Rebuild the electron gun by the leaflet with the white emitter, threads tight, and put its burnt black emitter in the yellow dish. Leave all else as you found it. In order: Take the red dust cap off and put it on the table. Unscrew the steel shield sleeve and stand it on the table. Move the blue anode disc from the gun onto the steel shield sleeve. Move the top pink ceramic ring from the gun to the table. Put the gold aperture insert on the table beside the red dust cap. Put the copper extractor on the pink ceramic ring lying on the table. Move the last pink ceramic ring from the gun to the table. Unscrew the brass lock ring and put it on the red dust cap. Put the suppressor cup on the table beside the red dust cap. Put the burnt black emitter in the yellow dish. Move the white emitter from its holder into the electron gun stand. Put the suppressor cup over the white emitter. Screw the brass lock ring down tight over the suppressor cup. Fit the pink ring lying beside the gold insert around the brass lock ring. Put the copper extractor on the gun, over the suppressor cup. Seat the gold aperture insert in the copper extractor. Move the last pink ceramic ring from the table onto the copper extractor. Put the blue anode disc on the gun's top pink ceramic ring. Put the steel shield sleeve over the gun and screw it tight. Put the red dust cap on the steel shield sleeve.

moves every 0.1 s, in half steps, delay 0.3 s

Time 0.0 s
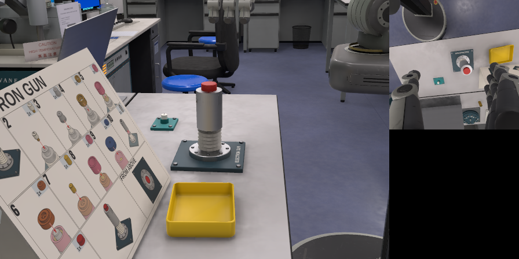C520 R520533506500600500469500405152t500408676i530590678m500590678r470590678e591454574

hold
Ri500503499r500503499
Ri500513494r500513494
Ri500520490r500520490
Ri500528482r500528482
Ri500522485r500522485
Ri500515489r500515489
Ri500507494r500507494
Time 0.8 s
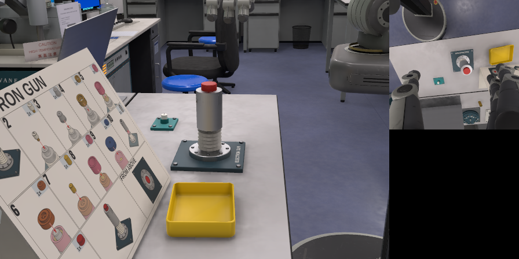C520 R520533506500600500469500405152t500408676i530605671m500590678r470605671e591454574

hold
Rt500501500m500499500
R496498497500490500500t500509500m500491500
R489496494500476500500t500512500m500488500
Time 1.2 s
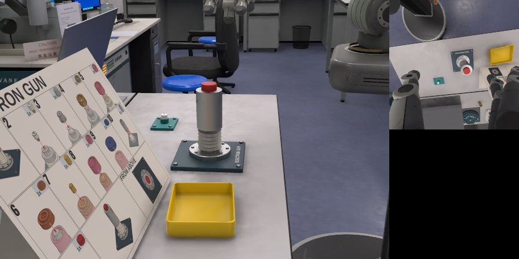C520 R520533506500600500469500405152t500407676i530623659m500590678r470623659e591454574

R480504486500454500500t500511500m500489500
R473520481500432500500t500509499m500490499
R465534478500420500500t500508499m500489499
R464544475500416500500t500507500m500489500
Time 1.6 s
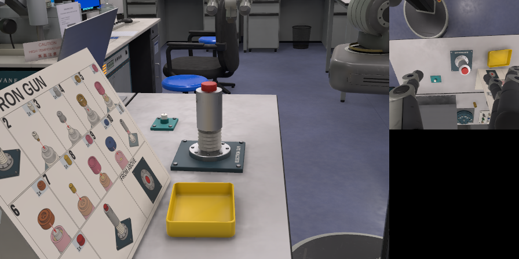C520 R518533505500600500482500402140t500417677i530621660m500580679r470621660e589455573

R461552477500414500500t500506500m500488500
R463560477500414502500t500507500m500488500
R467564478498424502500t500508500m500488500
R475566483498438500500t500508500m500488500
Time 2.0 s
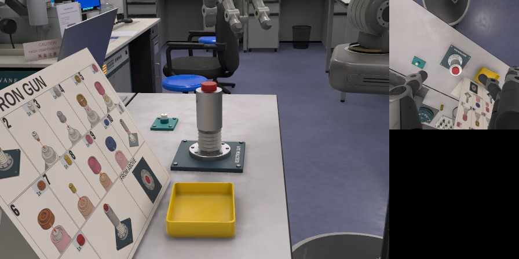C520 R510541499501600500543500410118t500426676i530621660m500567678r470621660e579459571

R484556489500458502500t500509500m500488500
R493542495500480502500t500509500m500488500
R500522498t500509500m500488500
R500508500t500510500m500488500
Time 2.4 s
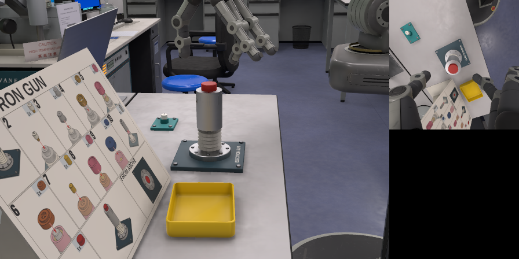C520 R504555495501600500584500445095t500434676i530621660m500552678r470621660e567466569

Rt500510500m500488500
Rt500510500m500495500
R500498500500498500500t500511500m500496500
Rt500512500m500498500
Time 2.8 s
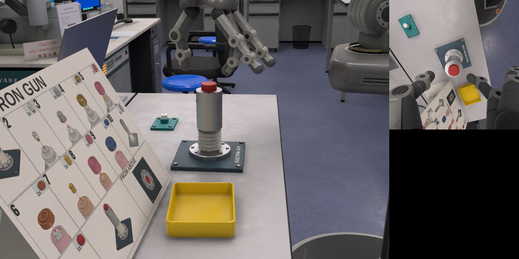C520 R503560495500600500586500450071t500444676i530621660m500538678r470621660e564468569

Rt500512500
Rt500508500
Rt500506498i500502498m500489497r500502498
Rt500503499i500504497m500499500r500504497
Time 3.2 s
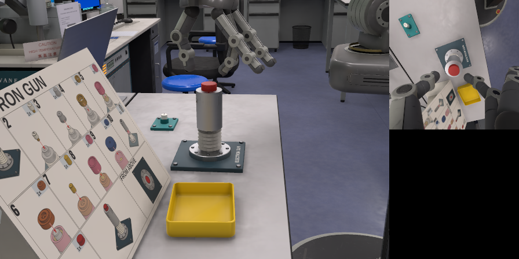C520 R503560494500600500587500450054t500456676i530621660m500533678r470621660e564468569

R500506502t500506499i500503497m500494499r500503497
R500518502t500503500i500504496m500505501r500504496
R500528500m500504501
R500530500498500498500
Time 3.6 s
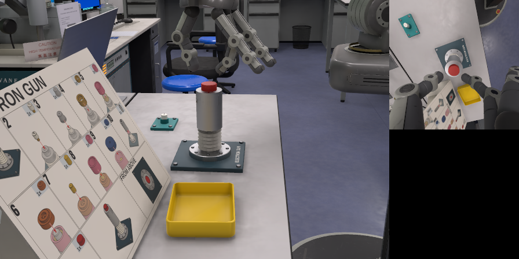C520 R503560494500600500587500450041t500463675i530622660m500528677r470622660e564468569

R500528500
R500524502
R500516500498500500500
R502508500
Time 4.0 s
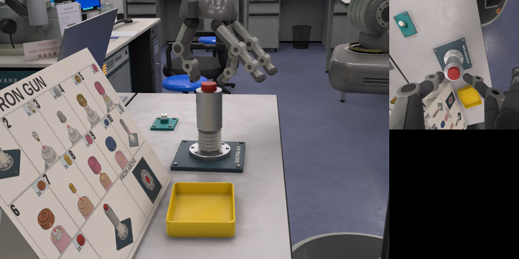C520 R503566494501600500587499450042t500466675i530625657m500531678r470625657e562469569

hold
hold
hold
Rt500506501m500495500
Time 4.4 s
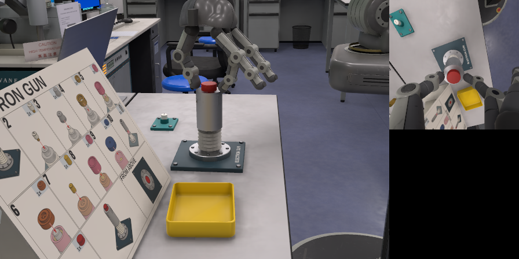C520 R503569495502600499587498450043t500466675i530625657m500532678r470625657e561470569

Rt500509501
Rt500504500m500495500
Rt500506500m500494500
R500502500t500503499m500496499
Rt500510497i500495504m500486495r500495504
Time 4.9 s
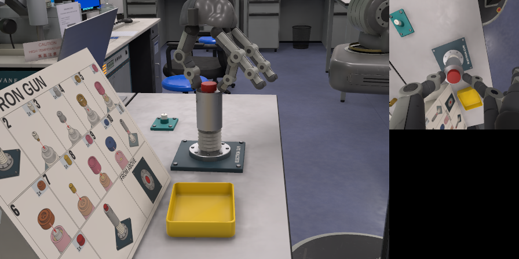C520 R503568495501600499587498450035t500470676i530625657m500529678r470625657e561470569

Rt500516494i500493506m500476490r500493506
Rt500519493i500493506m500471488r500493506
Ri500492506r500492506
R498500500i500492506r500492506
R498498500i500492506r500492506
R500496500i500492505r500492505
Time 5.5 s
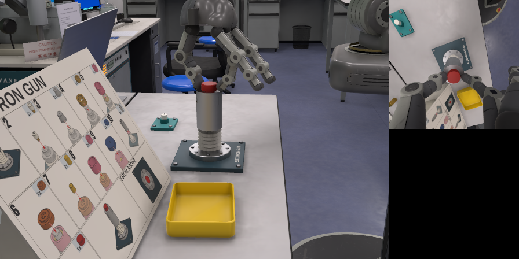C520 R503568494501600499587498450031t500473675i530619662m500527678r470619662e561470569

R500494500i500492505r500492505
R500490500i500492505r500492505
R500486500i500492505r500492505
R500480500i500492504r500492504
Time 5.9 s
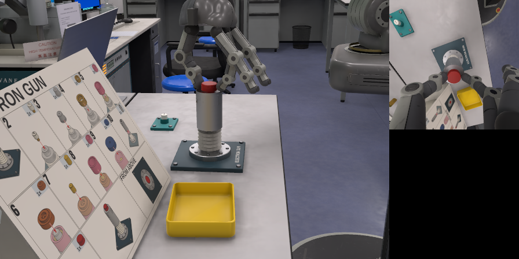C520 R503568495502600499587498450031t500474675i530610668m500527678r470610668e561470569

R500478500m500470488
Rm500475491
Rt500517494i500497501r500497501
hold
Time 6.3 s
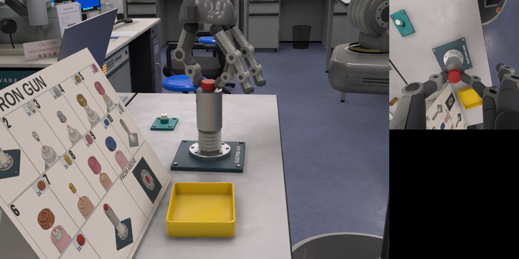C520 R503566494501600499587498450027t500474675i530600674m500524677r470600674e562470569

hold
R500488500t500514495m500478492
R500474502t500511497m500482494
R504454511502500500500t500509497m500485495
